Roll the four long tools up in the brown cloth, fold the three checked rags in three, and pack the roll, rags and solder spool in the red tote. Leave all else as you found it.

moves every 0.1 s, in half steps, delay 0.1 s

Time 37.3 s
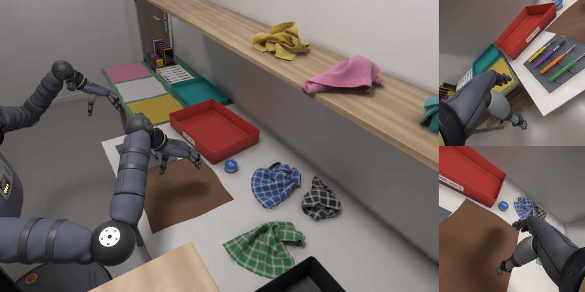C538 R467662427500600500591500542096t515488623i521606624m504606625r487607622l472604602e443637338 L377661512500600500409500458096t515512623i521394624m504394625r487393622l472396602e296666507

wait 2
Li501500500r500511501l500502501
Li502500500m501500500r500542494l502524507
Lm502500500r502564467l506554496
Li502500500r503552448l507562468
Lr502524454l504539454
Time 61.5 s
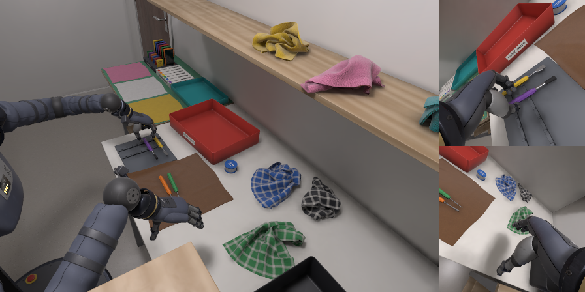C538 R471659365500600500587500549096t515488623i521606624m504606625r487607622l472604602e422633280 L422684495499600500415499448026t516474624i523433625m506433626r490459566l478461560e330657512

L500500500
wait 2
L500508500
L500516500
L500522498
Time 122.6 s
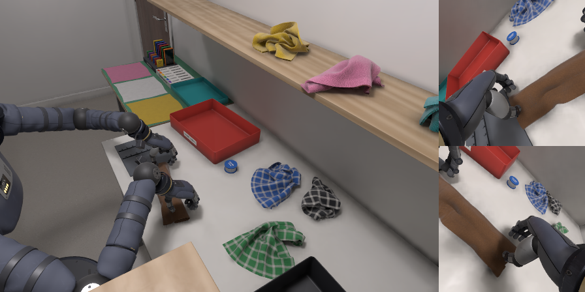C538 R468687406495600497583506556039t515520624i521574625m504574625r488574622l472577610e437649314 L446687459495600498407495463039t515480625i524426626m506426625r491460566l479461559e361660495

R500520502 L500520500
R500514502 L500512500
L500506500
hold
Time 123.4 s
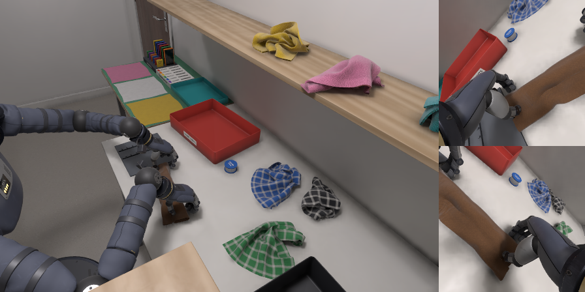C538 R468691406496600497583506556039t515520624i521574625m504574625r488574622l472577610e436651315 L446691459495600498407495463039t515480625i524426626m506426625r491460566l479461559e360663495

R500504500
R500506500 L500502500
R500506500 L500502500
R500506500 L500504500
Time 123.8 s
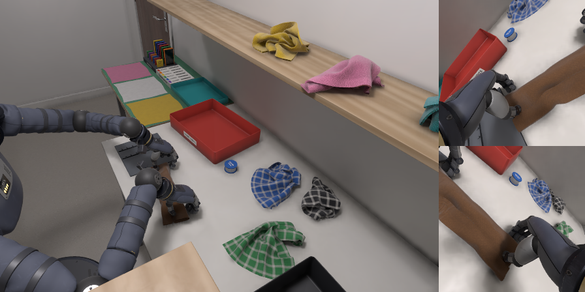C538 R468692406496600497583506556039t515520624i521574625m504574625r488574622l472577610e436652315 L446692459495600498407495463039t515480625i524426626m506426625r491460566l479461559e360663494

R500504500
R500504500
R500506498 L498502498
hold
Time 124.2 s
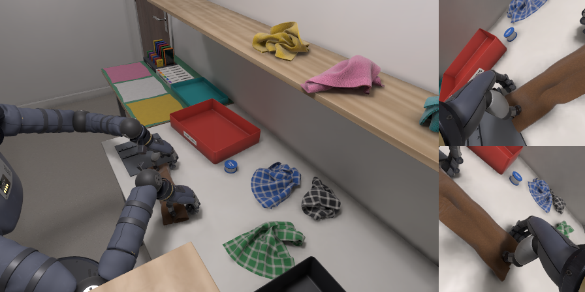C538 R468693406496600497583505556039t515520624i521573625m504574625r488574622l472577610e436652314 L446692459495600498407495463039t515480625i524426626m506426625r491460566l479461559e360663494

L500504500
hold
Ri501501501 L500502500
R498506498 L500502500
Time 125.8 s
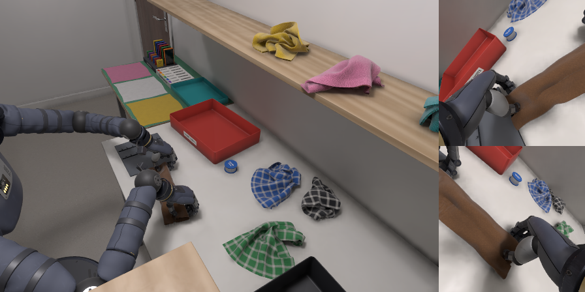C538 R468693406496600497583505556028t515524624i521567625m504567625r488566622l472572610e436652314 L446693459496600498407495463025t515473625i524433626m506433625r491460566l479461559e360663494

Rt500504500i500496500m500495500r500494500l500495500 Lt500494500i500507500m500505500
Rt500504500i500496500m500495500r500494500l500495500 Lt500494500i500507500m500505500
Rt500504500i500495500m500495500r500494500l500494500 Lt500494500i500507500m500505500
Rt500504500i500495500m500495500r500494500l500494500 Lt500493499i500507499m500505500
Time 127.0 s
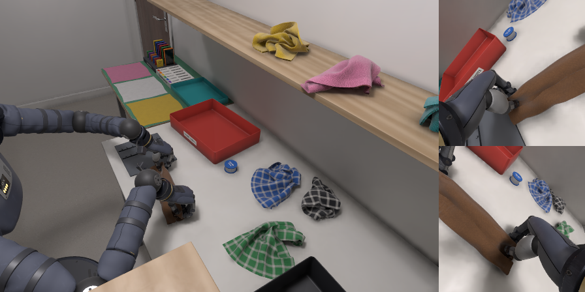C538 R468693406496600497583505556004t515533625i522553626m503551626r487547621l472551609e436652314 L446693459495600498407495463004t514468625i525450625m507446626r491460566l479461559e360663494

Rt503529489i498485494m501492496 Lt505460481i493517492m498517489r500500497l501500497
R500506498t505541480i497479490m502489493 Lt506460480i493518491m498516490l501499497
Rt505541479i497478489 Lr500500497l501499498
Rm500488493 L502504502t506461480i492519491m498517490r500500497l501499498
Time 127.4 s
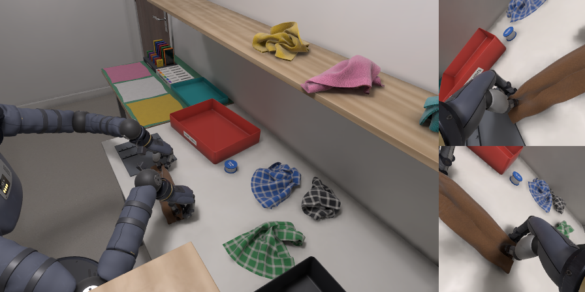C538 R468693406496600497583505556001t516535625i522551626m507551626r487547621l473549609e436652314 L446693459495600498407495463000t514464625i525451625m507448625r491460563l479461556e360663494

Ll500500498
R500508500 L500506502r500500497l500500498
L500506502t506460479m498518490l500500498
Lr500499497l500499498
Ll500499498
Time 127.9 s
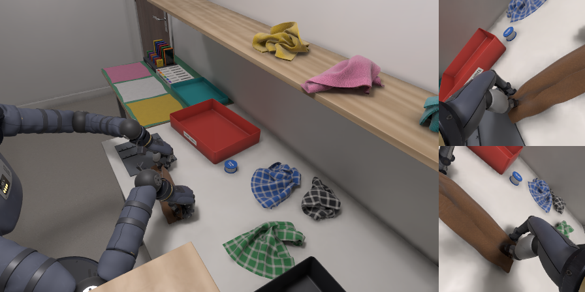C538 R468693406496600497583505556001t517535625i521552626m508551626r487547621l473549609e436652314 L446693459495600498407495463000t514464625i525451625m506448625r491460559l479460553e360663494

L500504502
R502506500 Lr499499499l500499499
hold
Lr499499499
Lr500499499
Lr500498499
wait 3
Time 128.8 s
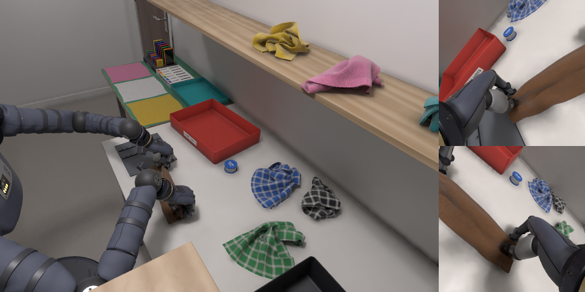C538 R468693406496600497583505556001t517535625i521552626m508551626r487547621l473549609e436652314 L446693459495600498407495463000t514464625i525451625m506448625r490457556l478458551e360663494

R500502500 L500500502
R500496500 L500494502
R502488500 L502486502
R502478502 L502478500
R502472502 L500472500
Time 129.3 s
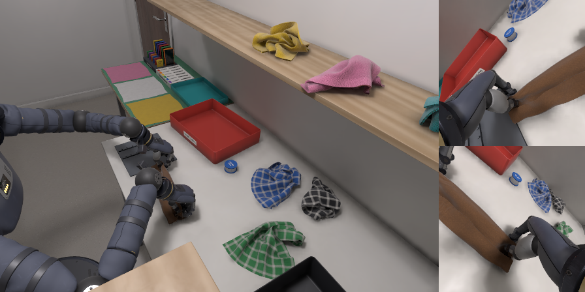C538 R469691406495600497583506556001t517535625i521552626m508551626r487547621l473549609e436652315 L446691459495600498407494463000t514464625i524451625m506448625r490457556l478458551e360663494

R502472502 L500470500
R502472502502498498500 L500470500502498498500
R502470502502496498500 L500470500
R502470500 L498470500500498498500
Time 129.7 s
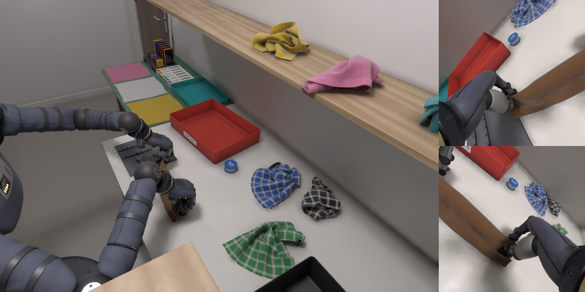C538 R469685407497600497582504557001t517535625i521552626m508551626r487547621l473549609e437650315 L446685459496600498408496462000t514464625i524451625m506448625r490457556l478458551e362660495

R504470501502498498500 L498470500500498498500
R505470503502496498500 L498470500502498498500
R504470501 L498470498502498498500
R504472501502498498500 L498470498
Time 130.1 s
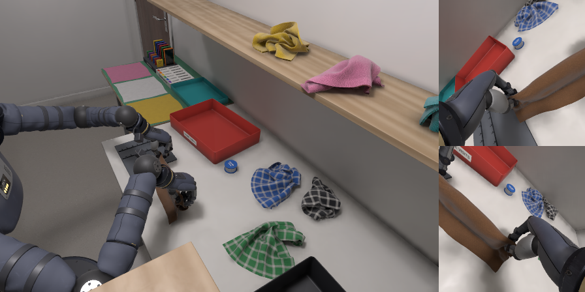C538 R470678407498600498581503559001t517535625i521552626m508551626r487547621l473549609e438647315 L446678459498600499408497460000t514464625i524451625m506448625r490457556l478458551e363658495

R504472501502498498500 L498470498500498498500
R504472501502496498500 L498472500502498498500
R505474503 L498476500502498500500
R504480501 L498478498500498498500
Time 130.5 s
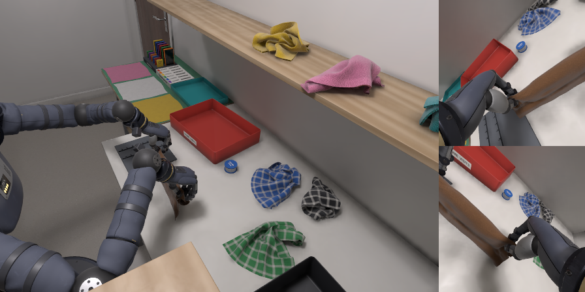C538 R471672408499600499580501561001t517535625i521552626m508551626r487547621l473549609e439645316 L446672459499600500409499459000t514464625i524451625m506448625r490457556l478458551e365656495

R504484501502498500500 L498482498500498498500
R502486502 L498486500
R502490502 L498490500
hold
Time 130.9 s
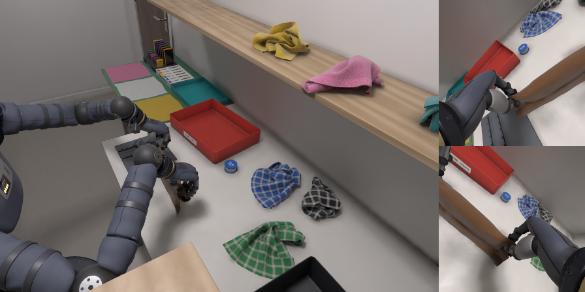C538 R472669408500600500579500561001t517536625i521552626m508551626r487547621l473549609e439643316 L446668459500600499409500458000t514464625i524451625m506448625r490457556l478458551e366654495

R498498500 L498498500
hold
hold
L500500500
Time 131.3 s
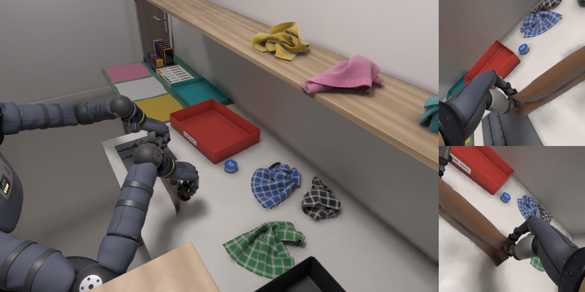C538 R472668408500600500579500561001t517536625i521552626m508551626r487547621l473549609e439643316 L445668459500600499409500458000t514464625i524451625m506448625r490457556l478458551e366654495

hold
hold
R502500500500500498500 L500500500502500498500
R504500501501500496500 L502498500503500495500
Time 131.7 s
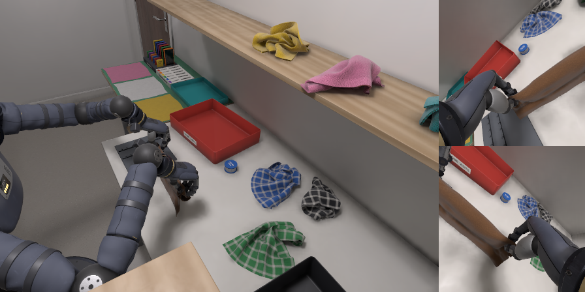C538 R472668408500600500579500561001t517536625i521552626m508551626r487547621l473549609e439643316 L445668459500600500409500458000t514464625i524451625m506448625r490457556l478458551e366654495

R505500503505500493500 L505498503505500493500
R505500503506500491500 L505500505504500491500
R509498504506500489500 L507500505506500489500
R511498506508500486500 L509500504508500486500
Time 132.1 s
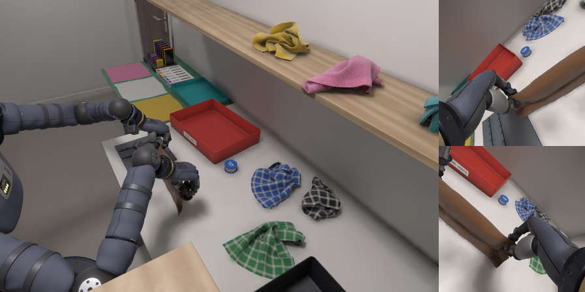C538 R474668409506600503579493561001t517536625i521552626m508551626r487547621l473549609e439644315 L447668460506600503409507458000t514464625i524451625m506448625r490457556l478458551e365654496

R511500506507500484500 L509500504508500486500
R511502506508500486500 L509500504508498486500e491500508
R511500506508500486500 L509500506508498486500
R509500506508500486500e496506489 L507500507510500486500
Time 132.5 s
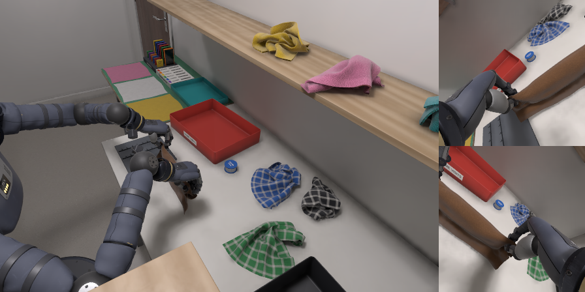C538 R477668411516598509578482560001t517536625i521552626m508551626r487547621l473549609e438646314 L449668461516598509411518458000t514464625i524451625m506448625r490457556l478458551e363655496

R509500506510500486500e496504489 L507500505510500486500
R511500506509500484500 L509500504507500484500
R511500504507500484500 L509502504507500484500
R509500506508500486500 L509502506508500486500
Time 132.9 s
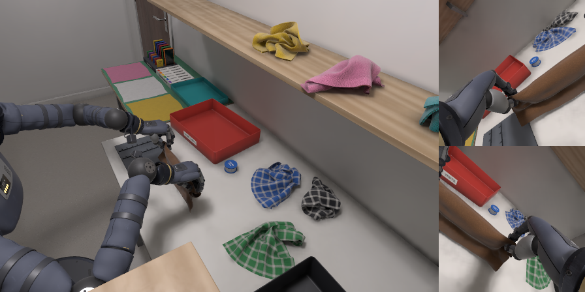C538 R480668412527595515575469559001t517536624i521552626m508551626r487547621l473549609e437647312 L452668462527595515414531460000t514464625i524451625m506448625r490457556l478458551e361656497

R509502506508500486500 L509500506508500486500
R511500506508500486500 L509500504508500486500
R511500506510498486500 L509500504508500486500
R511500506510500486500 L509502504510500486500
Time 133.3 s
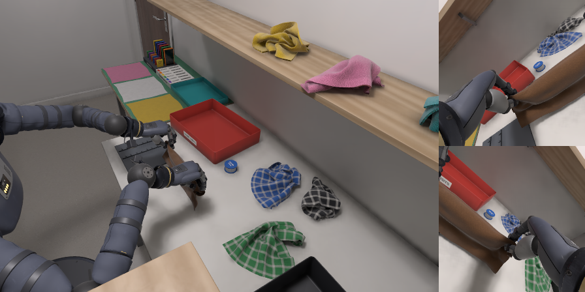C538 R482668414537591521571458557000t517536624i521552626m508551626r487547621l473549609e436650311 L454668464537591521418542462000t514464625i524451625m506448625r490457556l478458551e360658498

R511500506508500486500 L507502505508500486500
R509502506508500486500 L507500505508500486500
R507500505506500489500 L507500505506500489500
R505500505504500491500 L505502503504500491500
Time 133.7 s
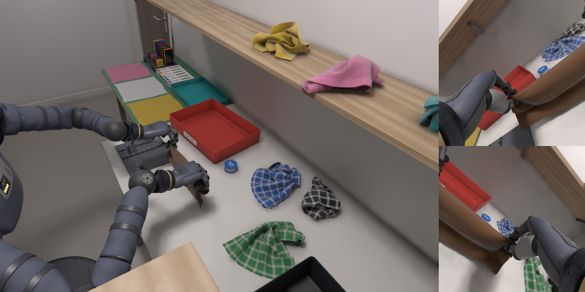C538 R485669416545585526566448554000t517536624i521552626m508551626r487547621l473549609e434654310 L457668465545585526422552465000t514464625i524451625m506448625r490457556l478458551e358660498

R507500503504500491500 L505500503505500493500
R504502501503500493500 L503500504503500495500
R502500500 L502500502501500496500
hold
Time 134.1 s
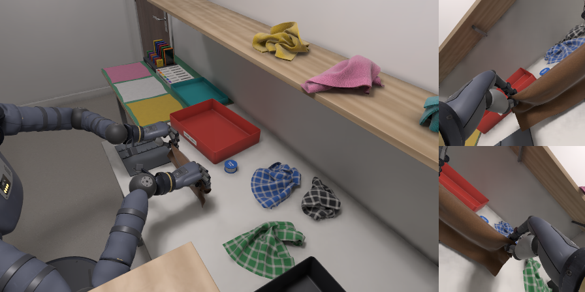C538 R486669416550582528563443553000t517536624i521552626m508551626r487547621l473549609e433656310 L458669466549582529425557466000t514464625i524451625m506448625r490457556l478458551e357662498

hold
hold
R495504497 L495502497
R491508496 L489508494
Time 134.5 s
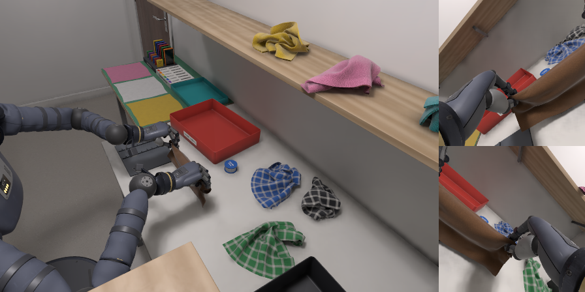C538 R486669416550582528563443553000t517536624i521552626m508551626r487547621l473549609e433656310 L458669466550582529425557466000t514464625i524451625m506448625r490457556l478458551e357662498

R486514492 L484514493
R482518489 L482516489500500502500e493504503
R477520486499500504500 L477518488499500504500
R475520486496500509500 L475520486495500507500
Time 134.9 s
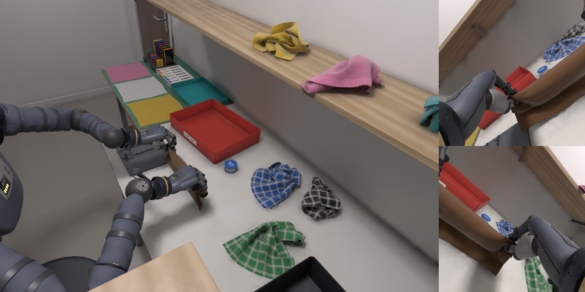C538 R483672414550582528563444553000t517536624i521552626m508551626r487547621l473549609e432658308 L454672464549582529425557466000t514464625i524451625m506448625r490457556l478458551e355663498

R477520486494500509500 L477520486494500511500
R479518488494500509500 L480518490494500511500
R484516491494500511500e503488495 L484516489494500511500
R489512494492500512500 L488512492494500511500
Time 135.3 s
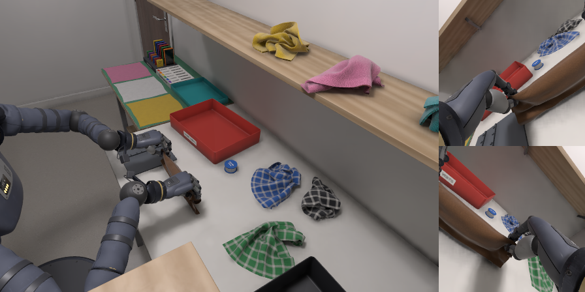C538 R478677411543587524567451555000t517536624i521552626m508551626r487547621l473549609e431658306 L449677461543587525421549464000t514464625i524451625m506448625r490457556l478458551e354665498

R491506494492500512500 L491508496492500512500
R491506496494500511500 L491506498492500512500
R493506495494500511500 L493506495494500511500
R493506495492500514500 L493506495494500511500
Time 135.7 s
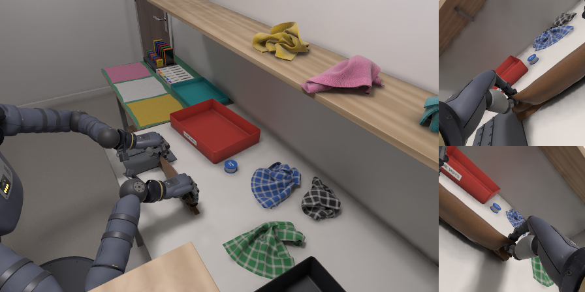C538 R476679410535591520571460557000t517536624i521552626m508551626r487547621l473549609e432655306 L447679460535592520417540462000t514464625i524451625m506448625r490457556l478458551e355665497

R495506497492500514500 L495506497492500514500
R496506499494500511500 L496506499492500514500
R495506497494500511500 L496504499494500511500
R495504497494500511500 L495504497494500511500e505492503
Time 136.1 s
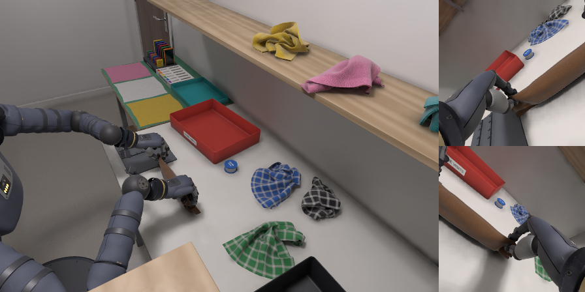C538 R474681409526595515575470559000t517536624i521552626m508551626r487547621l473549609e433654307 L446681459526595515413530460000t514464625i524451625m506448625r490457556l478458551e356664497

R496504499494500511500 L495506497494500511500
R496506499492500512500 L496506499494500511500
R498506498492500512500 L496504499492500512500
R497504496494500511500 L496504499492500512500
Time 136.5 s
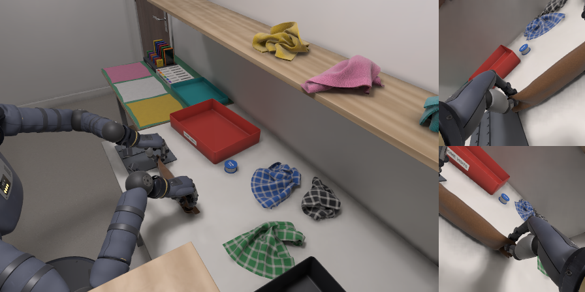C538 R473682409518598509577480561000t517536624i521552626m508551626r487547621l473549609e434652309 L444682458518598510411520459000t514464625i524451625m506448625r490457556l478458551e357663497

R497504496494500511500 L498504498494500511500
R498504498492500512500 L497504496494500511500
R496504501492500512500 L498504498492500512500
R498504498494500511500 L496506501492500512500
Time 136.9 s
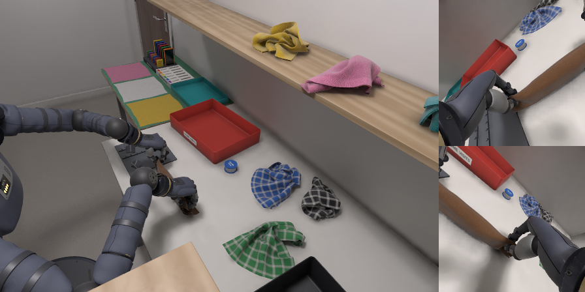C538 R472683408509600504578490561000t517536624i521552626m508551626r487547621l473549609e436651311 L444683457509599505410510458000t514464625i524451625m506448625r490457556l478458551e359663496

R498504498494500511500 L496504499494500511500
R498506498494500511500 L498504498494500511500
R498506498494500511500 L500506498494500511500
R498506500492500512500 L498506498494500511500
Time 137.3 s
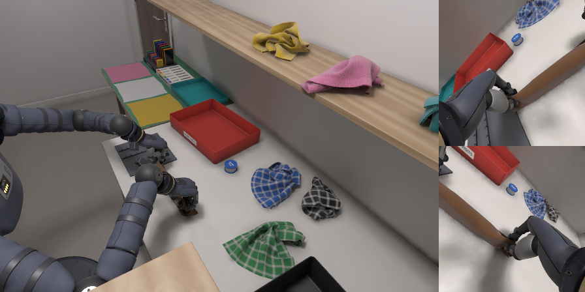C538 R471685408500600500579500562000t517536624i521552626m508551626r487547621l473549609e437650314 L443685457500600500410500457000t514464625i524451625m506448625r490457556l478458551e360662495

R498506500492500512500 L498506500492500512500
R498506498494500511500 L498506500492500512500
R498508498494500511500 L500508500494500511500
R500510500494500511500e507490513 L500510498494500511500
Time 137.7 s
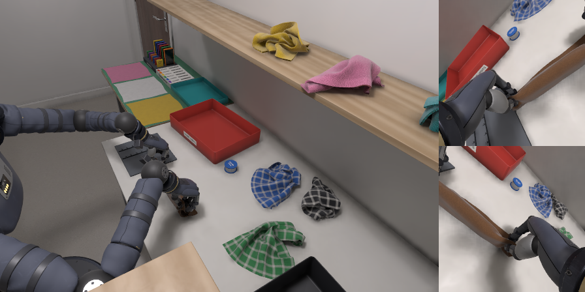C538 R470686407491599494578510561000t517536624i521552626m508551626r487547621l473549609e438649317 L442686457491599494410489458000t514464625i524451625m506448625r490457556l478458551e362662494

R500512500494500511500e504494511 L500512500494500511500
R500510498494500511500e502500512 L498510500494500511500
R500510498494500509500e502500512 L498508500496500509500
R500508500495500507500 L500508500497500507500
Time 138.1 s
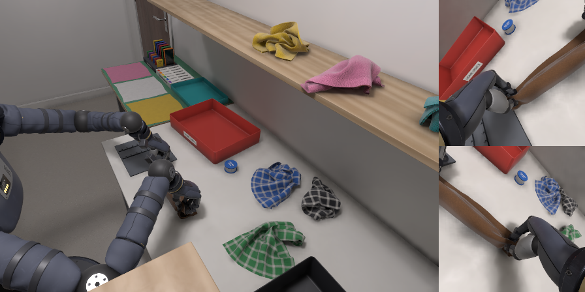C538 R470689407483598490577520561000t517536624i521552626m508551626r487547621l473549609e438649319 L442689456483598490411480458000t514464625i524452625m506448625r490457556l478458551e363662493

R500506500497500505500 L500508500497500505500
R500504500
R500502500 L500502500498500502500
hold
